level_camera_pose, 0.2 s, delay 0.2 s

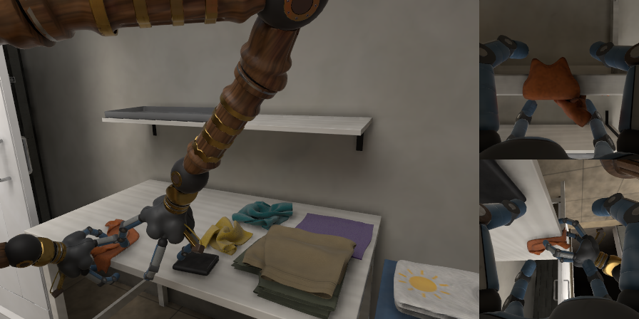R -241 435 764, -45 82 35, -89 -40 -20, 130, tips 0 -75 179, 75 0 179, 0 75 179, -75 0 179. L -447 557 937, 40 53 75, -80 60 1, 123, tips 0 71 179, 71 0 179, 0 -72 179, -71 0 179. Base. Camera 545, -1 25 97, 100 3 0
R440609441455582535411460480130t500500500i500500500m500500500r500500500 L388639484540553575420560501123t500500500i500500500m500500500r500500500 B500500500

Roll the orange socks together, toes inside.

L388639484539553575420560499108t500492500i492500500m500508500r508500500
